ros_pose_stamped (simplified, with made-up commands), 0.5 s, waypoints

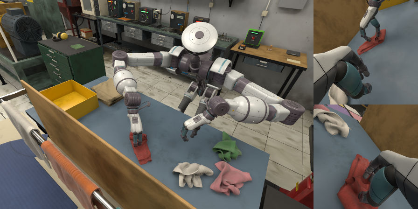R 828 4 35, 6 6 -100, 71 70 9, 39, tips 21 27 153, 30 87 155, 6 87 154. L 659 257 105, -1 0 -100, -82 57 0, 20, tips 21 -38 153, 30 -78 154, 6 -79 154. Base. Camera 1312 461 825, -65 -45 -61, -60 80 5
right_pose: {position: {x: 0.8281, y: 0.0041, z: 0.0350}, orientation: {x: 0.384, y: 0.922, z: 0.041, w: 0.017}}
right_gripper: {position: 0.0395}
right_thumb: {thumb_x: 0.0212, thumb_y: 0.0274, thumb_z: 0.1529}
right_index: {index_x: 0.0299, index_y: 0.0873, index_z: 0.1547}
right_middle: {middle_x: 0.0059, middle_y: 0.0873, middle_z: 0.1545}
left_pose: {position: {x: 0.6586, y: 0.2574, z: 0.1054}, orientation: {x: 0.462, y: -0.887, z: -0.001, w: 0.003}}
left_gripper: {position: 0.0201}
left_thumb: {thumb_x: 0.0213, thumb_y: -0.0380, thumb_z: 0.1526}
left_index: {index_x: 0.0296, index_y: -0.0782, index_z: 0.1544}
left_middle: {middle_x: 0.0057, middle_y: -0.0788, middle_z: 0.1542}
base: {forward: 0.0000, left: 0.0000, turn_left: 0.000}

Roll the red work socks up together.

right_pose: {position: {x: 0.8254, y: 0.0012, z: 0.0480}, orientation: {x: 0.384, y: 0.922, z: 0.041, w: 0.016}}
right_gripper: {position: 0.0417}
right_thumb: {thumb_x: 0.0219, thumb_y: 0.0259, thumb_z: 0.1530}
right_index: {index_x: 0.0298, index_y: 0.0874, index_z: 0.1546}
right_middle: {middle_x: 0.0059, middle_y: 0.0877, middle_z: 0.1545}
left_pose: {position: {x: 0.6594, y: 0.2572, z: 0.1055}, orientation: {x: 0.459, y: -0.889, z: -0.001, w: 0.003}}
left_gripper: {position: 0.0204}
left_thumb: {thumb_x: 0.0215, thumb_y: -0.0376, thumb_z: 0.1526}
left_index: {index_x: 0.0297, index_y: -0.0782, index_z: 0.1543}
left_middle: {middle_x: 0.0057, middle_y: -0.0782, middle_z: 0.1542}
base: {forward: 0.0000, left: -0.0001, turn_left: 0.000}
